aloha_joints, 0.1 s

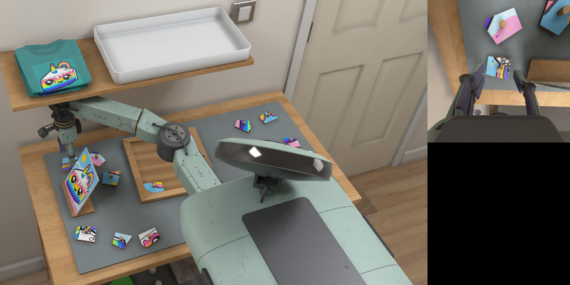R joints -2 100 -90 51 -82 96 -38, 818 317 61, 0 0 -100, -100 -3 0, 60. Torso joints 583. Base. Camera -504 512 1463, 62 -34 -71, -40 -91 9
[-0.037, 1.747, -1.576, 0.896, -1.430, 1.676, -0.662, 0.50, 0.583, 0.000, 0.000, 0.000]

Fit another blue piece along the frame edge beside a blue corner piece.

[-0.035, 1.737, -1.580, 0.903, -1.434, 1.666, -0.659, 0.20, 0.583, 0.000, 0.000, 0.000]
